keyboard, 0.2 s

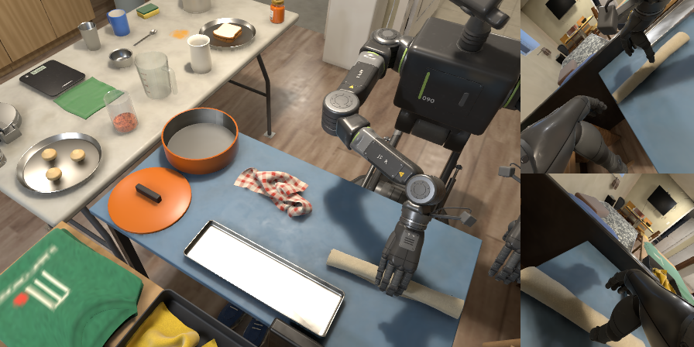R 331 851 410, -3 100 -7, -42 -8 -91, 79, tips 15 -1 125, 21 91 125, 5 96 125, -12 96 121, -28 97 106. L 578 819 447, 0 100 0, 58 0 82, 96, tips 15 12 123, 21 -106 124, 4 -107 125, -12 -107 122, -28 -104 102. Base. Camera 1691, 0 76 65, 100 0 0

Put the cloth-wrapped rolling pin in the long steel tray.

R> d2 f6 w4 i1 l1 x18 thumb 0 6 0 index 0 -4 1 middle -1 -9 0 ring 0 -8 0 little 0 -9 2
